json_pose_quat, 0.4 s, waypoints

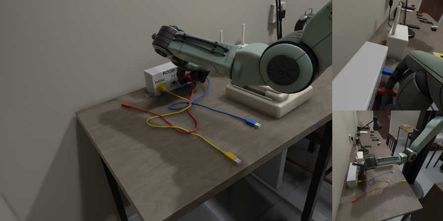R 247 -661 784, 5 -41 -91, -99 -14 1, 1, tips 22 41 129, 24 67 131, 8 54 75, -13 52 67. Base. Camera 542 133 1172, -20 -84 -51, -95 29 -11
{"arm": {"position": [0.247, -0.661, 0.784], "rotation": [0.141, 0.740, -0.639, 0.156], "gripper": 0.001, "thumb": [0.022, 0.041, 0.129], "index": [0.024, 0.067, 0.131], "middle": [0.008, 0.054, 0.075], "ring": [-0.013, 0.052, 0.067]}, "base": [0.000, 0.000, 0.000]}

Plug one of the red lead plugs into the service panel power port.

{"arm": {"position": [0.248, -0.663, 0.784], "rotation": [0.141, 0.740, -0.638, 0.157], "gripper": 0.000, "thumb": [0.023, 0.054, 0.122], "index": [0.027, 0.054, 0.123]}, "base": [0.000, 0.000, 0.001]}
